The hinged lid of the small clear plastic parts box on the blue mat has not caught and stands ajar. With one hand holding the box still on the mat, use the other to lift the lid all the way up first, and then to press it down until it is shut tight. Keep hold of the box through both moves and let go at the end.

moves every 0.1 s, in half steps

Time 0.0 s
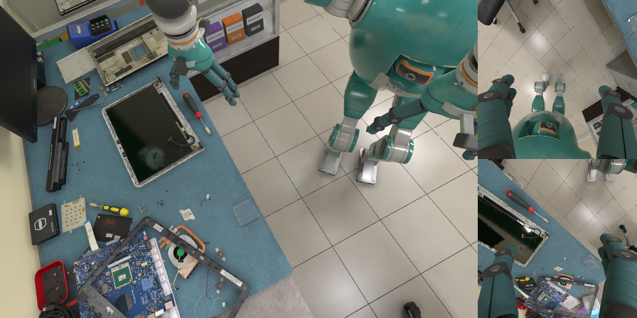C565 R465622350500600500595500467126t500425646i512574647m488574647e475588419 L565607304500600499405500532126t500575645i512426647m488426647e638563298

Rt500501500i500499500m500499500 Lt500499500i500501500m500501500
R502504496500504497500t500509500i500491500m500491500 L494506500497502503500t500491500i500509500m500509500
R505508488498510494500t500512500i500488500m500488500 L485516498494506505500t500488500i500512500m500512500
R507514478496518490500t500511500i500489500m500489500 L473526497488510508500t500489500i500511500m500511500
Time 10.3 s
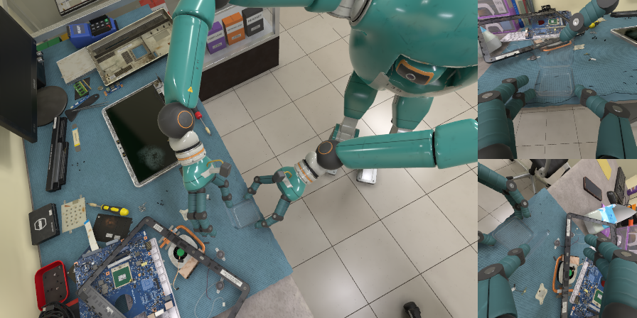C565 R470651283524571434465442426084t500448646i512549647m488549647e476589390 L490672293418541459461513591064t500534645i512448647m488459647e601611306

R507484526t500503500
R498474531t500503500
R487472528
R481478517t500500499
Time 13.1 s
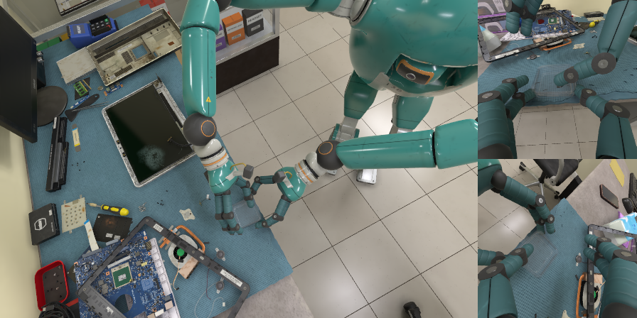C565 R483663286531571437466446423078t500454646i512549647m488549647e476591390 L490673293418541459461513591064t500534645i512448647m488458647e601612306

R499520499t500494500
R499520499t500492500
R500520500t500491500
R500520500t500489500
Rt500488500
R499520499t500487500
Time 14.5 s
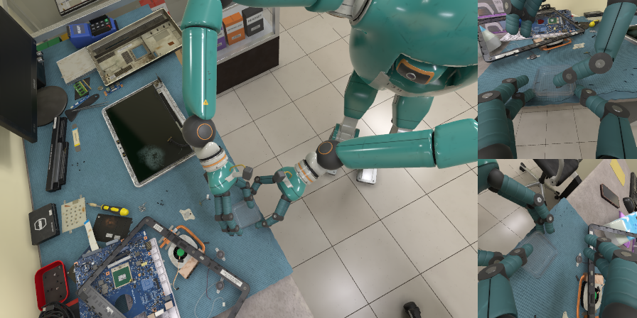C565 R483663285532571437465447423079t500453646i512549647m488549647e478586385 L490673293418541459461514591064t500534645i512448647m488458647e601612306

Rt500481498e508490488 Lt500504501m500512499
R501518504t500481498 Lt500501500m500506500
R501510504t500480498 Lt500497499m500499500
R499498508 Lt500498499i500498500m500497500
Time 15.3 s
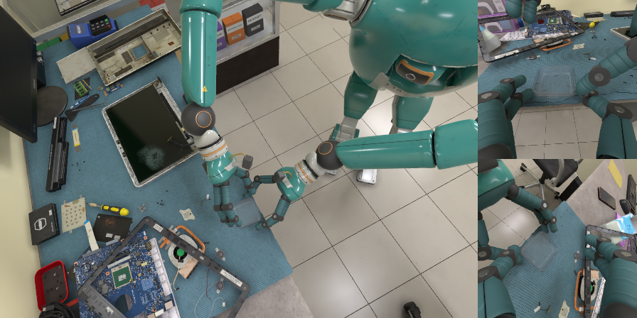C565 R483657291531571436466446423100t500433643i512549647m488549647e479579392 L490673293418541460461513591075t500540645i512443647m488453648e601611306

R507470547t500515502 L513496502501504499500t500523500i500485499m500485499e521508479
R506478546t500514502e504482550 L518490505503508497500i500492500e539522463
R506476546 L524486506i500501500e545528460
R506474546500502500500t500504500 L515488505i500505500e524520479
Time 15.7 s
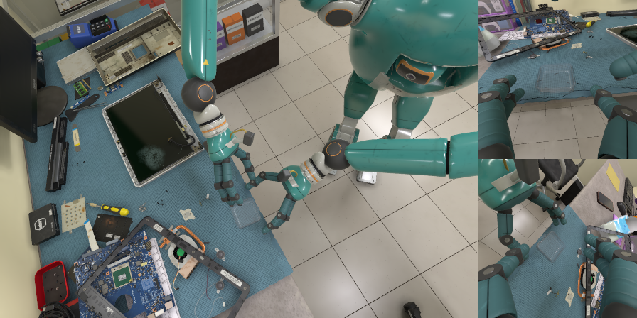C565 R485651301531570436466446423085t500448646i512549647m488549647e480575403 L493671294417542463465512593110t500562646i512430647m488439647e608615299

R504484531 L504496502i500507500
R499496511 Li500506500
hold
L500502500
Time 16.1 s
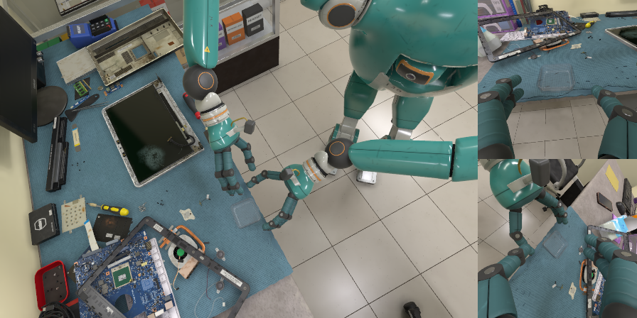C565 R486650305531570436465446423083t500450645i512549647m488549647e482572407 L494670294417542463465512593108t500563645i512437647m488438647e609616299

L501500501
L510488505503502495500
L522472507506502489500
L535454509506502486500
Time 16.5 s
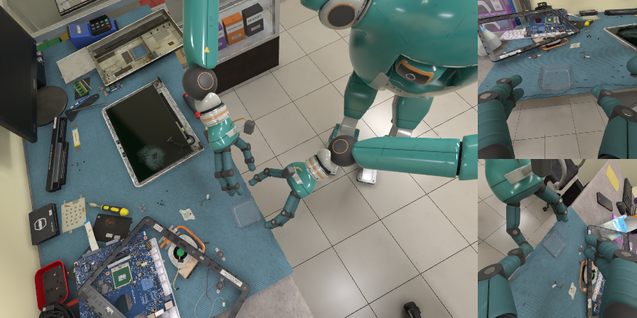C565 R485650305531571436465446423083t500450645i512549647m488549647e482572407 L496667295419546465466512593108t500563645i512438647m488438647e610611297

L542446514506504486500
L540448512504502489500
L533458511503502492500
L518474505
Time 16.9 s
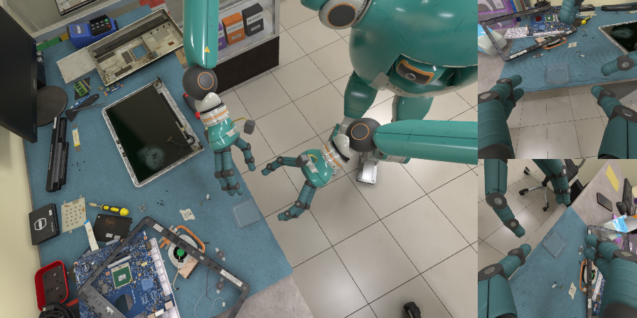C565 R486650305531570436465446423083t500450645i512549647m488549647e482572407 L505657298422554468469511594108t500563645i512438647m488438647e616596295

L506492500
L500500500
hold
L500500500
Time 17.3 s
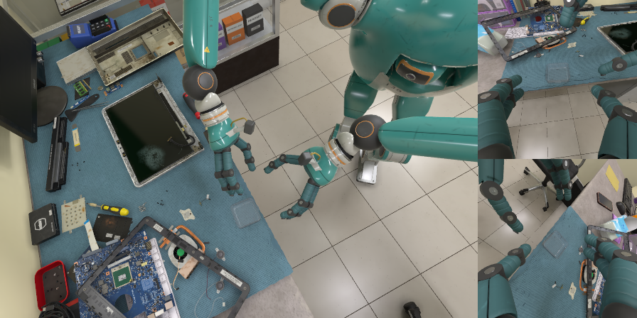C565 R486650305531570436465446423083t500450645i512549647m488549647e482572407 L506656298423555468469511594108t500563645i512438647m488438647e617595294

hold
hold
hold
hold
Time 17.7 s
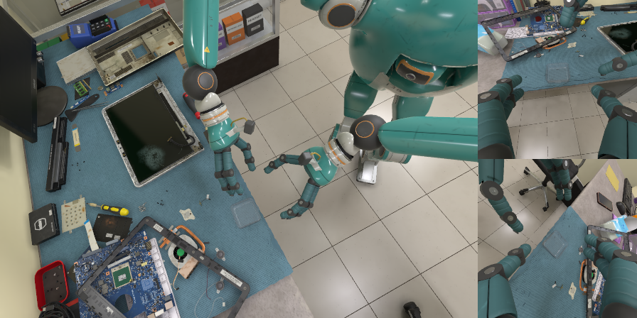C565 R486650305531571436466446423083t500450645i512549647m488549647e482572407 L506656298422555468469511594108t500563645i512438647m488438647e617595294

done
